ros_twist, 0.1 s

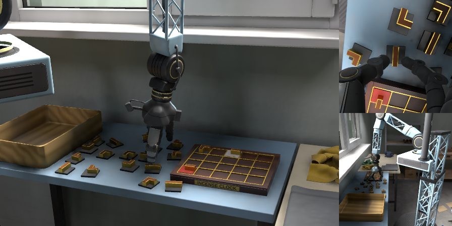R 518 127 56, -15 9 -98, 63 77 -3, 22, tips 0 -23 176, 30 124 157, 0 22 178, -30 124 157. Camera -61 -992 624, 47 82 -33, 86 -51 -3

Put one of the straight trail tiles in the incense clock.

twist: {linear: {x: -0.006, y: 0.001, z: -0.056}, angular: {x: 0.00, y: 0.05, z: 0.00}}
gripper: {position: 0.022}
thumb: {thumb_x: 0.000, thumb_y: 0.000, thumb_z: 0.000}
index: {index_x: 0.000, index_y: 0.000, index_z: 0.000}
middle: {middle_x: 0.000, middle_y: 0.000, middle_z: 0.000}
ring: {ring_x: 0.000, ring_y: 0.000, ring_z: 0.000}
